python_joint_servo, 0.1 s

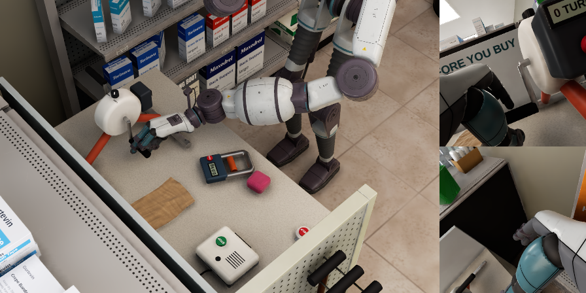R joints 65 -17 46 120 157 115 -156, 666 -384 1221, 44 60 -67, 51 -78 -36, 119, tips 21 -14 152, 30 130 154, 6 130 155. L joints 57 26 -76 77 -35 -37 110, 854 8 837, 61 -26 -75, -78 1 -63, 26, tips 21 -26 153, 22 -91 154, 8 -54 93. Torso joints 553. Camera 1572 1135 2453, -43 -46 -77, -73 68 0
right.servo_j([1.136, -0.298, 0.811, 2.093, 2.735, 2.010, -2.720])
right.gripper.move(0.119)
right.move_thumb(0.021, -0.014, 0.152)
right.move_index(0.030, 0.130, 0.154)
right.move_middle(0.006, 0.130, 0.155)
left.servo_j([0.989, 0.459, -1.330, 1.339, -0.618, -0.650, 1.921])
left.gripper.move(0.026)
left.move_thumb(0.021, -0.026, 0.153)
left.move_index(0.022, -0.091, 0.154)
left.move_middle(0.008, -0.054, 0.093)
torso.move(0.553)

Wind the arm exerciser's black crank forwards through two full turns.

right.servo_j([1.138, -0.298, 0.812, 2.094, 2.735, 2.011, -2.720])
left.servo_j([0.987, 0.441, -1.326, 1.304, -0.641, -0.637, 1.940])
left.gripper.move(0.020)
left.move_thumb(0.021, -0.030, 0.153)
left.move_index(0.022, -0.087, 0.154)
left.move_middle(0.008, -0.054, 0.094)
